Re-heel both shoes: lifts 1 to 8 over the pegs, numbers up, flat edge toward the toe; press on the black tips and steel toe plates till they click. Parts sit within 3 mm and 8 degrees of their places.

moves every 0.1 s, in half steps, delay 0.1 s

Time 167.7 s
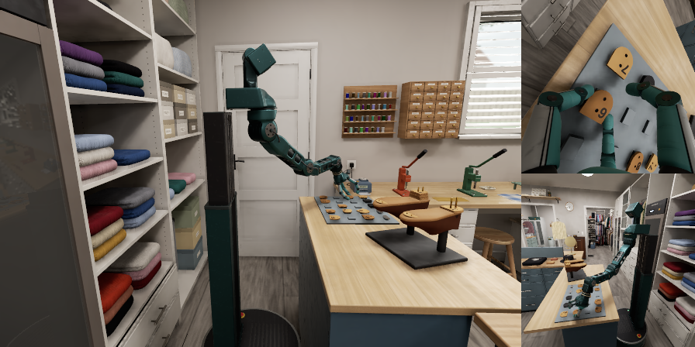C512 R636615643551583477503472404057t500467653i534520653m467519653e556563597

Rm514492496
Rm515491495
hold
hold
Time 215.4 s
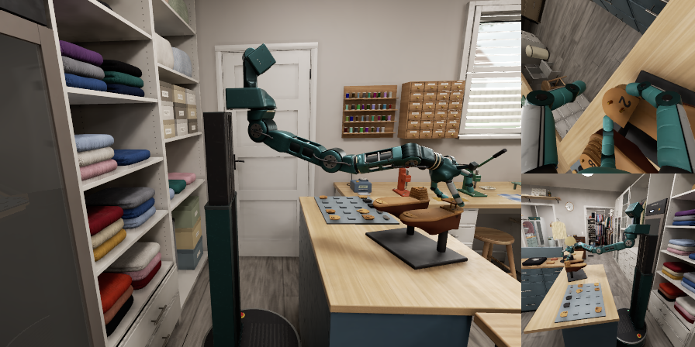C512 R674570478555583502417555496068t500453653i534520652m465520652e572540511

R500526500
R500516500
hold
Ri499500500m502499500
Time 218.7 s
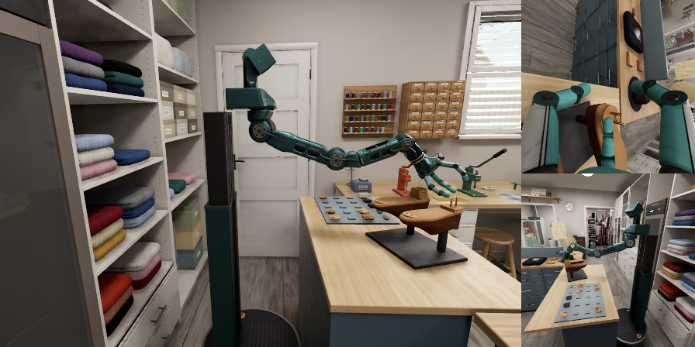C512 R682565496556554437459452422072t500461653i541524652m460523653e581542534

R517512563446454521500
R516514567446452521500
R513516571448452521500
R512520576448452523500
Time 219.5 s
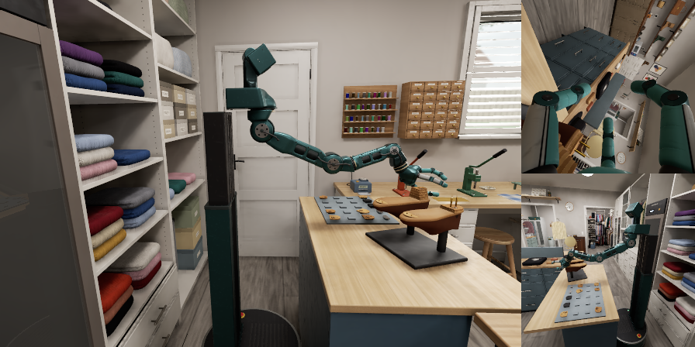C512 R689572526584532456524406477072t500461653i541524652m460523653e580549550

R490526582451452526500
R486524581451452528500
R481524578452452530500
R475524574454452533500
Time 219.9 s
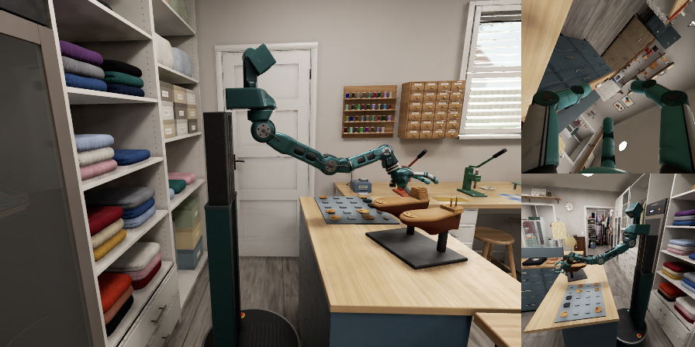C512 R687577544589537475543413523072t500461653i541524652m460523653e578553558

R469524573451452534500
R464524568451454534500
R459526565453454535500
R452526559453456537500
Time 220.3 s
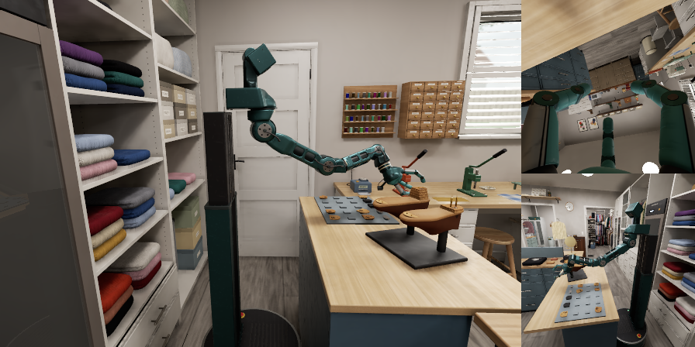C512 R681583560584552490546439565072t500461653i541524652m460523653e576555566

R447526552452458539500
R445526545452460539500
R440530540452460541500
R435530535452462542500
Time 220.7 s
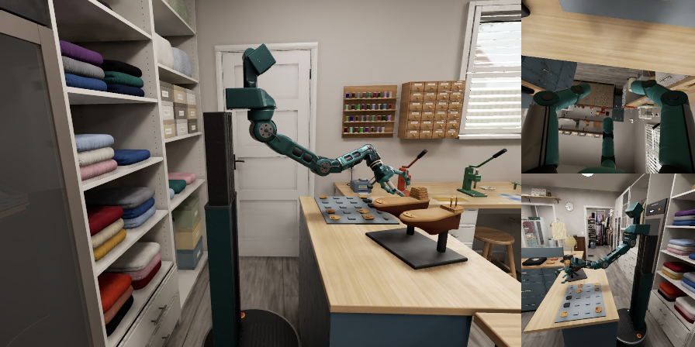C512 R669589571570571493532478592072t500461653i541524652m460523653e573557574

R432530530452464542500
R429532523449466544500
R426536518449468546500
R425538514449470546500
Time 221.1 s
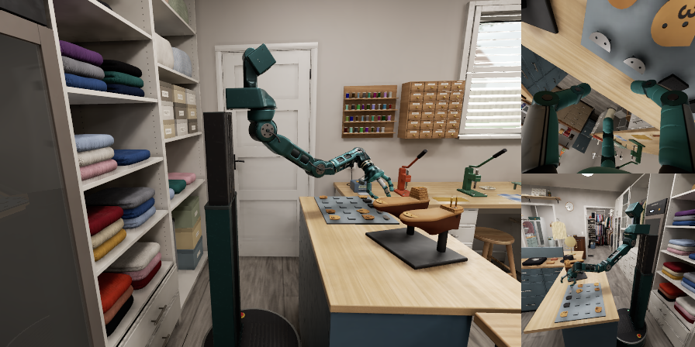C512 R655596577548585480506519598072t500461653i541524652m460523653e568561581

R424540512449474546500
R428536509452478541500
R439532505460484534500
R465520502477492520500
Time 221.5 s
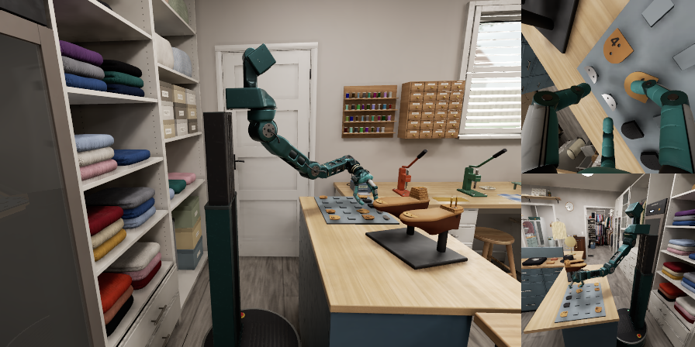C512 R638604579526586456477550583072t500461653i541524652m460523653e562565587

hold
hold
hold
hold
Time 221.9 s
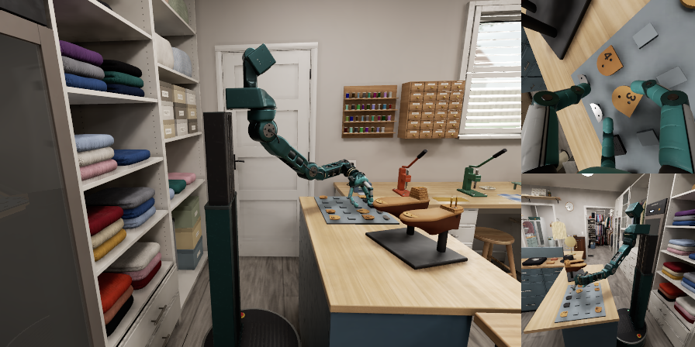C512 R634606579521583448469556577072t500461653i541524652m460523653e560566588

R500524500
R500548498
R500548498
R502530500
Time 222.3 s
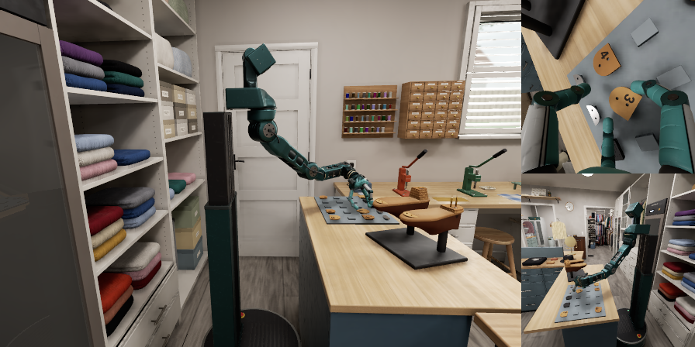C512 R634611579521583448469556577072t500461653i541524652m460523653e560565588

R500514500
hold
hold
Ri491495500m505497500
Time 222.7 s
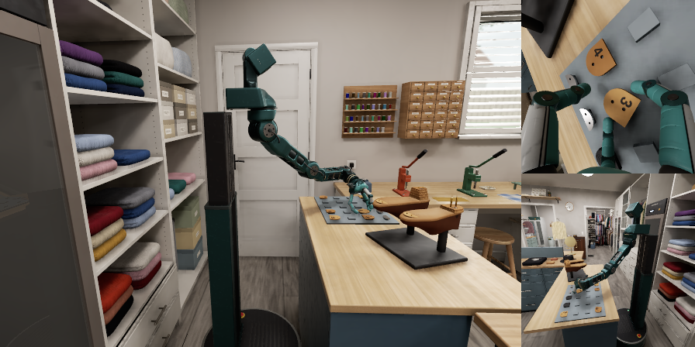C512 R634615579521583448469556577072t500461653i541524652m460523653e561564589

Rm509495500
hold
hold
Ri495497500m506497499
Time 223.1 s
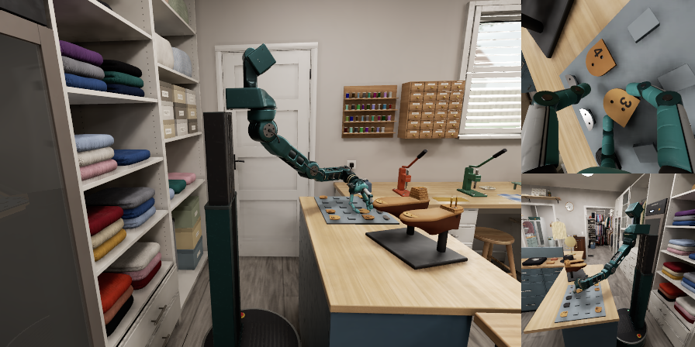C512 R634615579521583448469556577063t500461653i534520652m465520653e561564589

Ri493496500m508495499
Ri491495499m510494498
Ri489494498m512493497
Ri487493497m513493496
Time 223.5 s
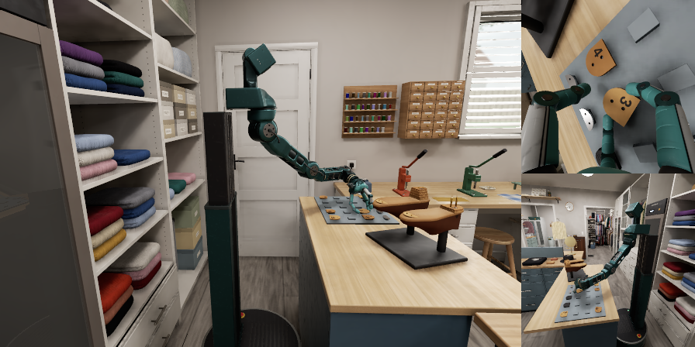C512 R634615579521583448469556577061t500461653i534520653m466519653e561564589

Ri486492495m514492495
hold
hold
R506468501503502497500i497499499m501499500
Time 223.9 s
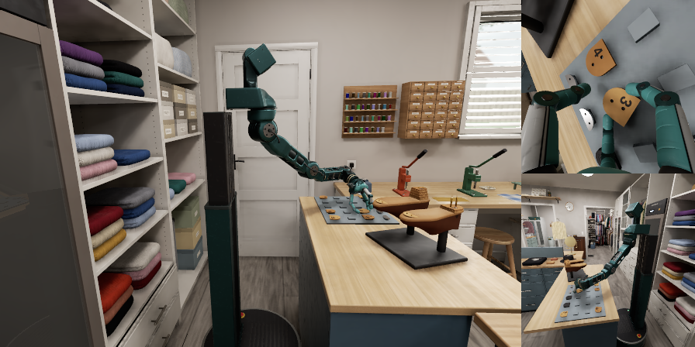C512 R634615579521583448469556577060t500461653i534519653m467519653e561564589

R515440499510504492500i496498499m502499500
R536434496526512477500i494497499m503498500
R557444492539520462500i492495498m506497499
R571452487547526453500i490494498m508495498
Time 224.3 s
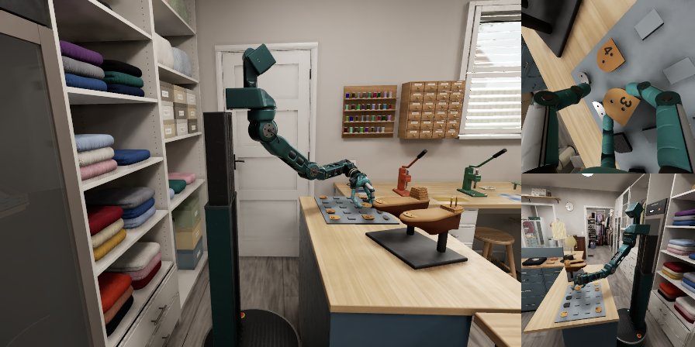C512 R636607579524585452473553581062t500461653i534520653m466520653e561565587

R573460485550528452500i489494497m511494497
R569466483548530451500
R566466480547532453500
R565466476545534453500
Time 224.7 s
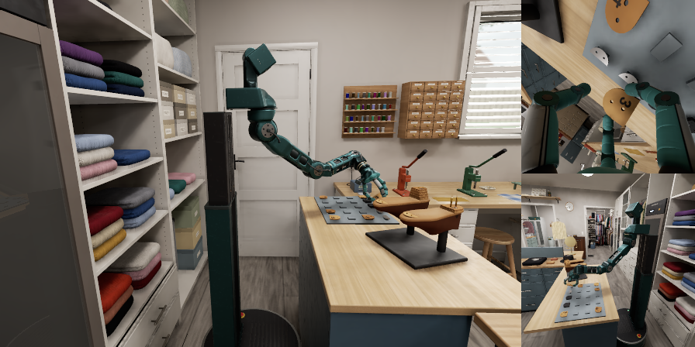C512 R653597576549584477508522597061t500461653i533519653m466520653e566562581

R562468469545534455500i498499500m504498499
R557472464547536455500m506496499
R555472457546538457500i496498500m508495498
R550472452544540459500i494496499m510494497
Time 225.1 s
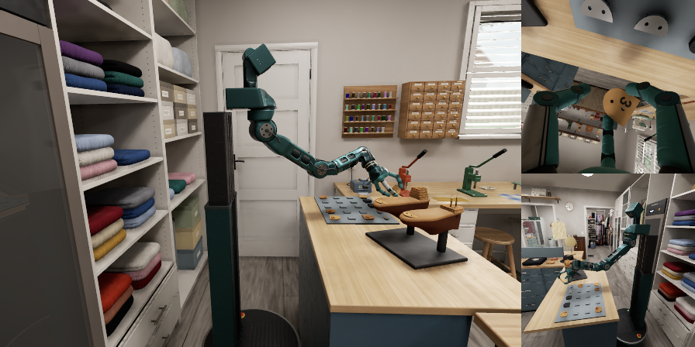C512 R667590571571570488534482592062t500461653i534520653m466520653e570560574

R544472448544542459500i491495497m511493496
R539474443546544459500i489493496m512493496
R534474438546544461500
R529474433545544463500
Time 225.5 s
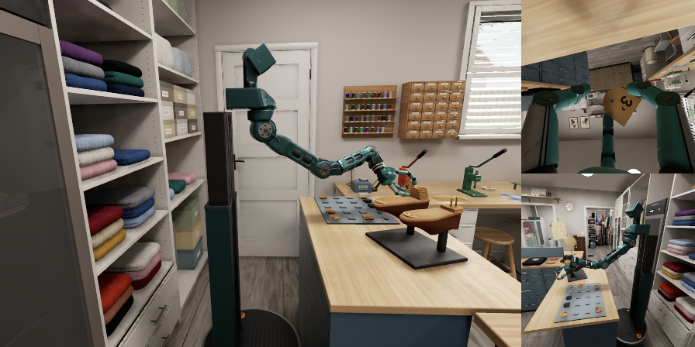C512 R677584560585550484547442567061t500461653i535520653m468518652e573559568

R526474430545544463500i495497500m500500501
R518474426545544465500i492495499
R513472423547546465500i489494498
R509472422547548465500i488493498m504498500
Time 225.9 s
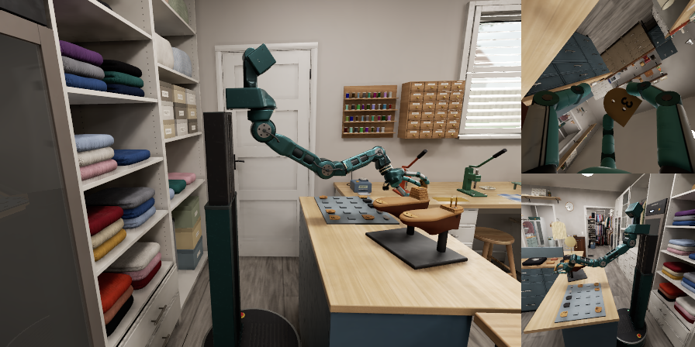C512 R682578545589535469543414528062t500461653i534520653m466520653e575558561

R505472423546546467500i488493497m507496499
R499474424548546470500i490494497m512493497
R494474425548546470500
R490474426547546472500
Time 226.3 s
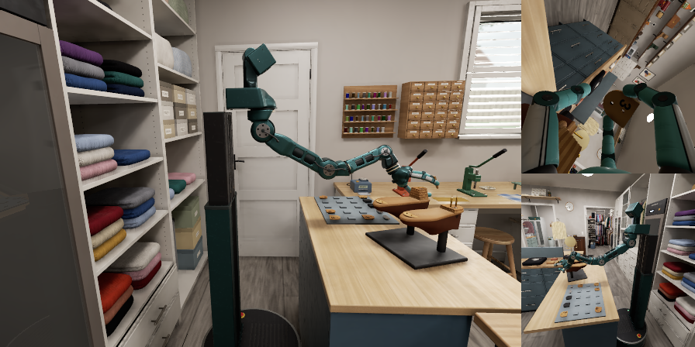C512 R683572528582528450523404484061t500461653i530517653m463521654e576556554

R487476428549546472500i502501500m506496498
R485476429551546472500i504502500m510494497
R484478435553546475500i504502499m512493496
R481480438553544475500m513492496
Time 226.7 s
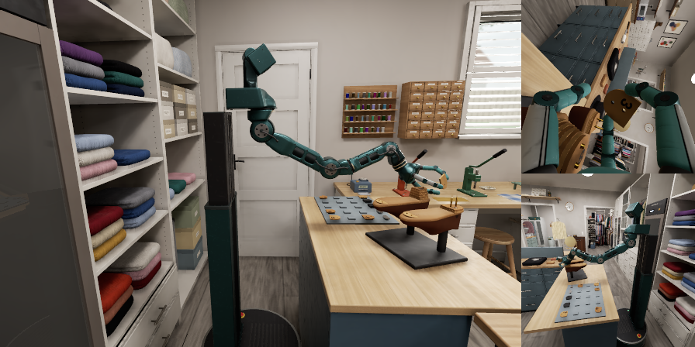C512 R680567512569533435492415448062t500461653i534520653m466520653e577554546

R480486442553544475500i495497498m511494496
R479490448555544475500i488493497m508496498
R481490455554542477500
R482490459556540478500
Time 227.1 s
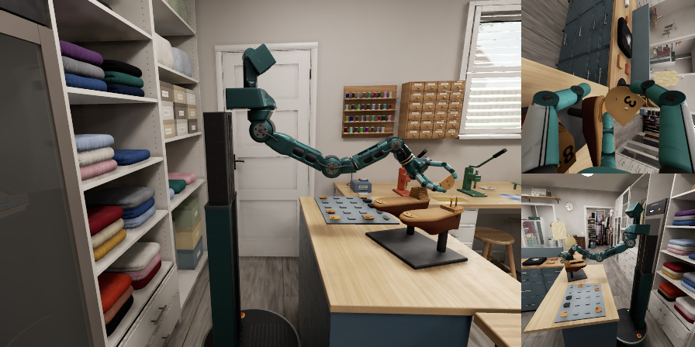C512 R676564500554549431458444428060t500461653i539523652m472516651e578551539

R482490463556540478500m495503502
R483490467558540478500m493504502
R485492474560538479500m493504502
R486492479560536479500i492496498
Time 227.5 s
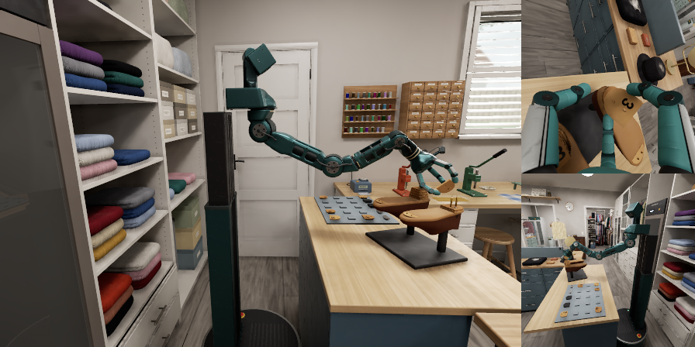C512 R672563493545565439434479428061t500461653i535520652m467519653e577549531

R487492483562534479500m505497499
R491490486562532479500m512493497
R490490488564530477500
R492492492564528477500
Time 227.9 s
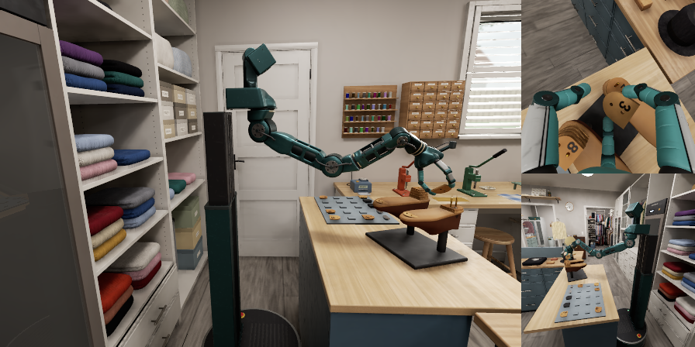C512 R670561489544583465416524451061t500461653i529517650m462522654e575547524

R493496494564526479500i494497498m509495498
R495502495557522482500i493496498
R497508495546516486500m507496499
R498508498529508490500i493495498
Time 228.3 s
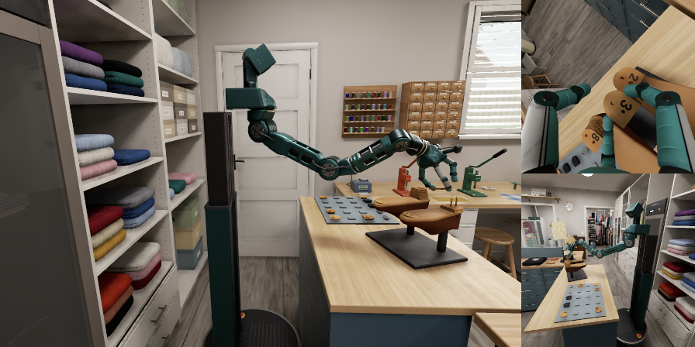C512 R668560488553585494415551485061t500461653i531518651m464521653e571549517

Ri493495498m507497499
Ri493495498m508497499
hold
R494498501498500502500
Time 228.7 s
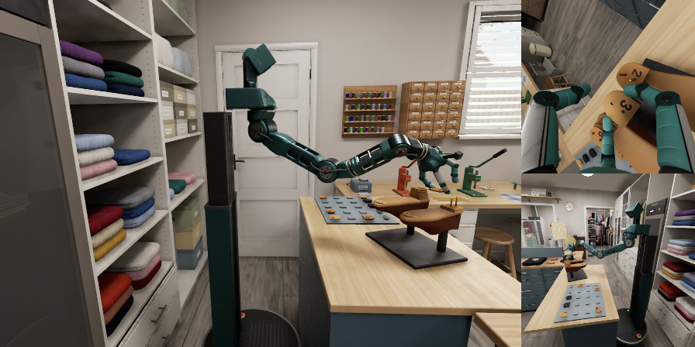C512 R668561488556583503418556495061t500461653i531518651m463521653e569551515

R467496499494498501500
R435492498487496501500
R407490496481492504500
R393488495476488505500
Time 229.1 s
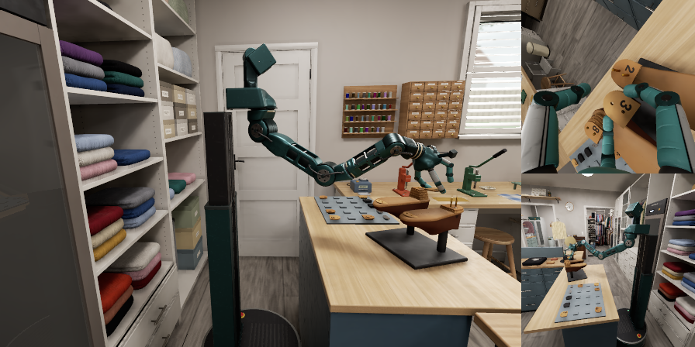C512 R664561488556583501417556493061t500461653i531518651m463521653e566556516

R387488493472486504500
R386488495468484505500
R386488495466482507500
R387488493466482507500
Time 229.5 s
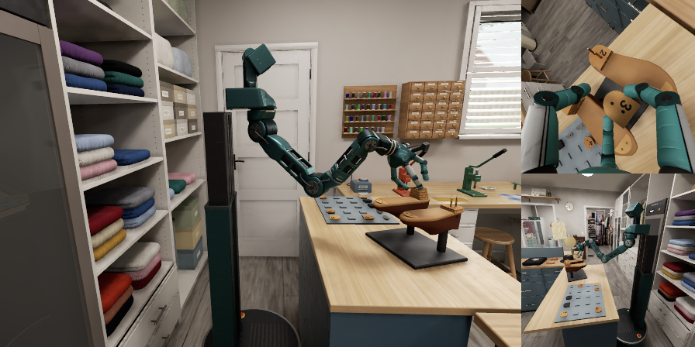C512 R639558487555583488418550473061t500461653i531518651m463521653e556567515

R387488493466482507500
R384488495466484507500
R384488495468486507500
R389490494472486506500
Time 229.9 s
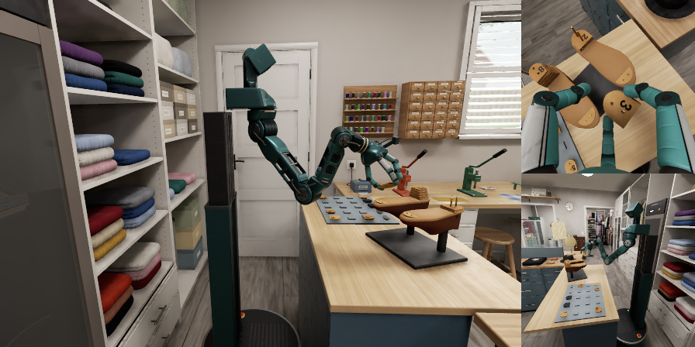C512 R615555485554580474421538452061t500461653i531518651m463521653e546574513

R401490494478488505500
R417492494485492505500
R452494495
R482498498
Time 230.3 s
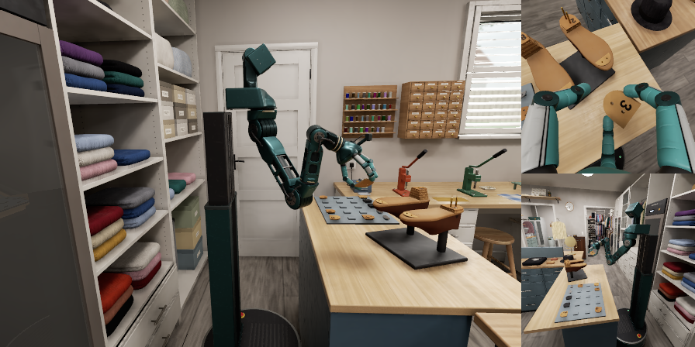C512 R594553484554576465424527441061t500461653i530518651m463521653e537577509

hold
R502500500500500502500
R502500500
hold
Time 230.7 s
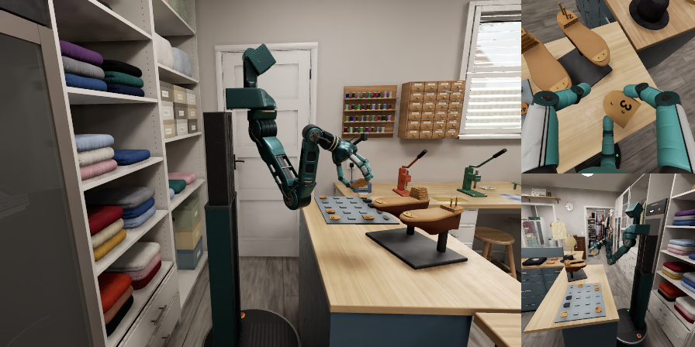C512 R592553483554577465424526440061t500461653i530518651m463521653e536576508

hold
B500500504
B499500510
B499500517
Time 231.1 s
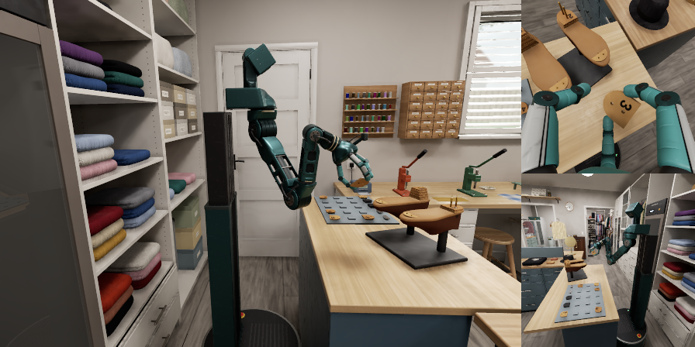C512 R592553484554577465424525440061t500461653i530518651m463521653e537576509

B498500524
R500500502 B498500531
B497500538
R499500502500498500500 B497500544
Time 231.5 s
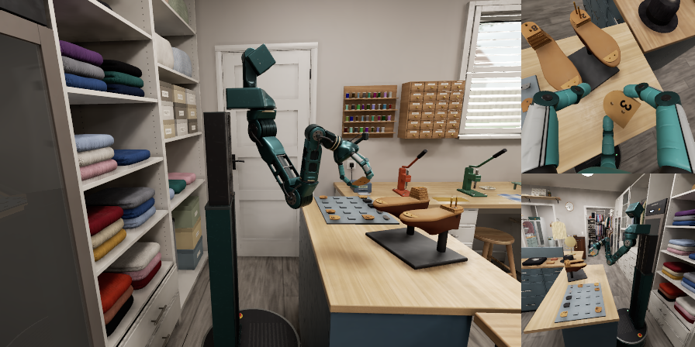C512 R596553491556577468428525435061t500461653i530518651m463521653e539576512

R501500503 B497500550
B496500556
B496500561
B495500566
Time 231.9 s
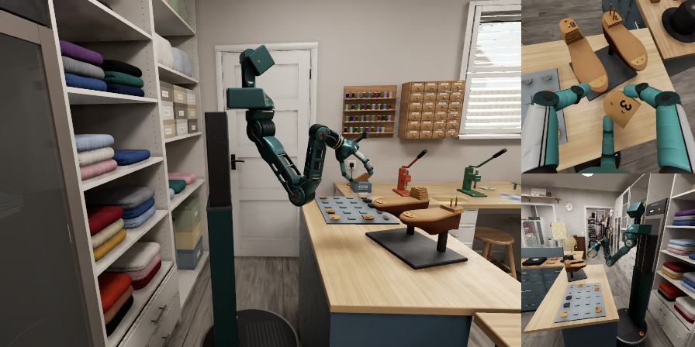C512 R602553508560577477439525425061t500461653i530518651m463521653e543576521

B495500570
B495500574
R499498502 B495500578
B494500582
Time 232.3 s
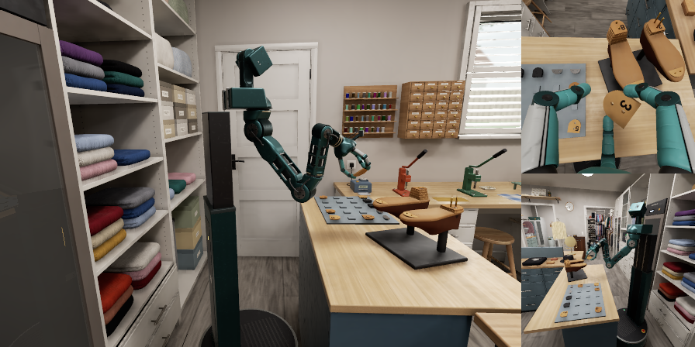C512 R607553533563577489455525414061t500461653i530518651m463521653e547576533

B494499584
B494499586
B494499587
B494499587
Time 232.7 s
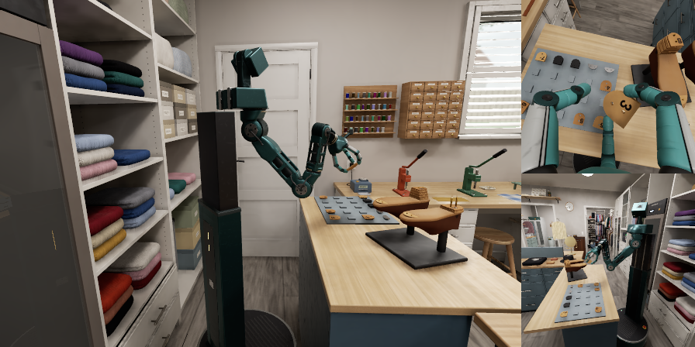C512 R606553564564577505477525406061t500461653i530518651m463521653e548576549

B494499588
B494499588
B494499586
B494500585
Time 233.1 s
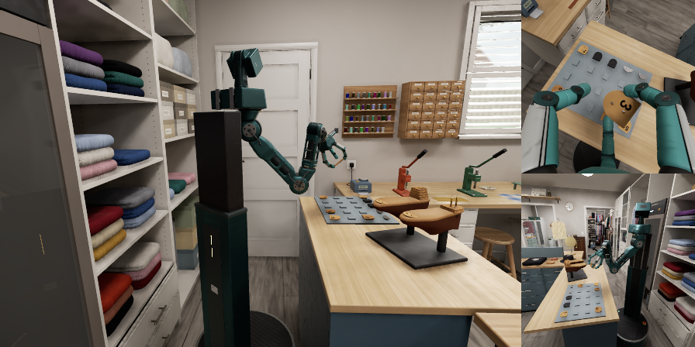C512 R598553595561577521502525403061t500461653i530518651m463521653e544576566

B494500583
B494500580
B494500576
B495500573
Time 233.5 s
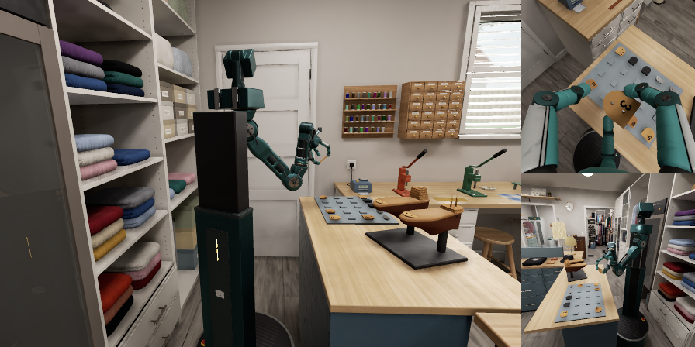C512 R584553618555577534522525406061t500461653i530518651m463521653e537576580

B496500569
B496500564
B496500559
B496500553
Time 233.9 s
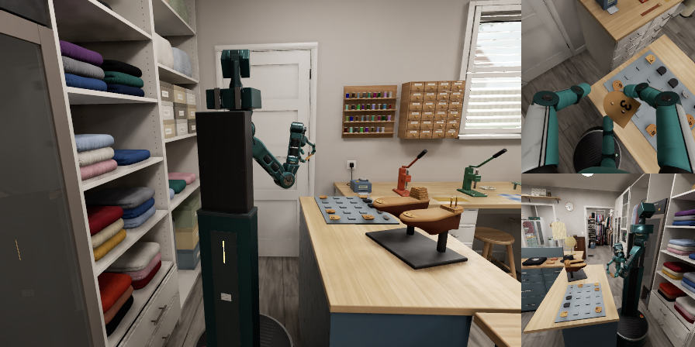C512 R564553640545577545544525414061t500461653i530518651m463521653e529576590

R500500498 B496500547
R502500498 B497500541
B498500535
B498500528
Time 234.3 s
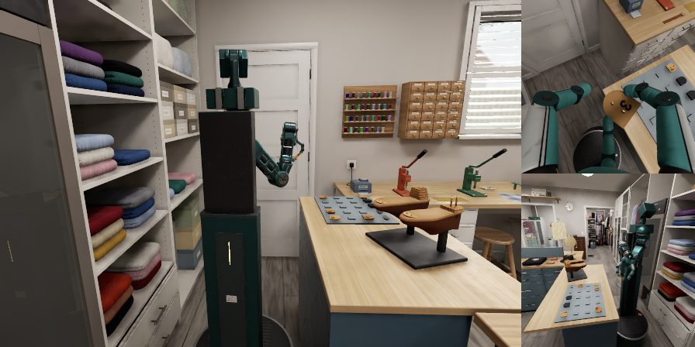C512 R550553650538577551555525421061t500461653i530518651m463521653e522576596

B498500520
B499500513
R501500496 B499500507
B493500502
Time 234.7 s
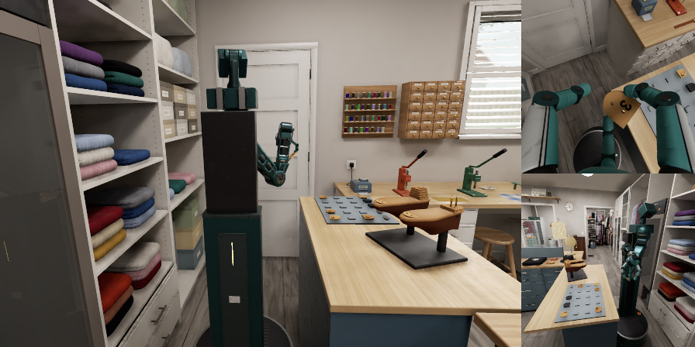C512 R543553654535577554561525425061t500461653i530518651m463521653e519576599

B480500500
B465500499
B455500500
R499492485 B455500501
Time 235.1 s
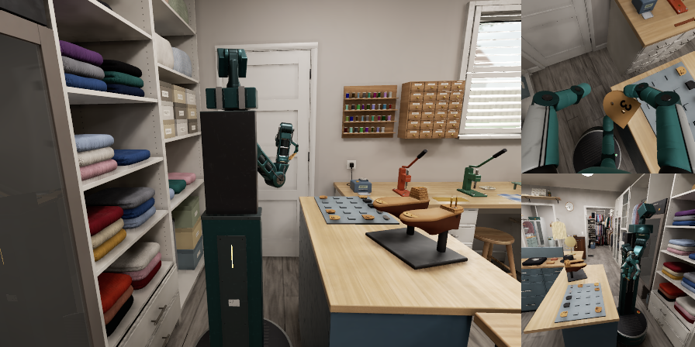C512 R543554649535577553561525425061t500461653i530518651m463521653e518576591

B465500501
B483500500
B496500498
B502500492
